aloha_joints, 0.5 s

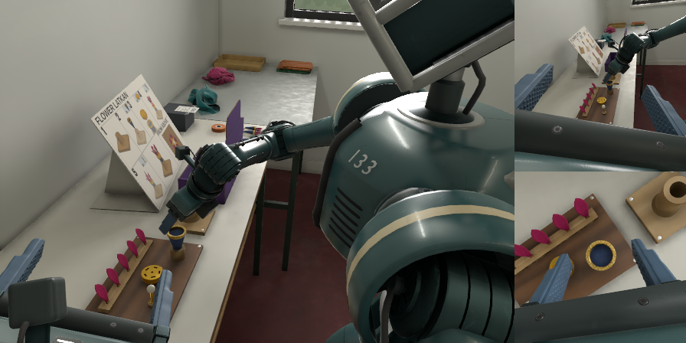R joints 51 40 -65 126 30 -109 -91, 443 -188 120, 50 -25 -83, -41 -91 3, 74. L joints 15 39 25 119 -58 84 -56, 372 237 363, 23 -97 -7, -92 -19 -33, 110. Torso joints 397. Base. Camera 198 504 632, 10 -87 -47, -99 -14 5
[0.269, 0.675, 0.430, 2.072, -1.015, 1.473, -0.970, 1.00, 0.898, 0.703, -1.126, 2.197, 0.526, -1.902, -1.592, 0.68, 0.397, 0.000, 0.000, 0.000]

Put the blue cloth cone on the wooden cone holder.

[0.268, 0.675, 0.430, 2.071, -1.015, 1.473, -0.970, 1.00, 0.849, 0.621, -1.173, 2.069, 0.429, -1.934, -1.446, 0.54, 0.397, 0.000, 0.000, 0.000]
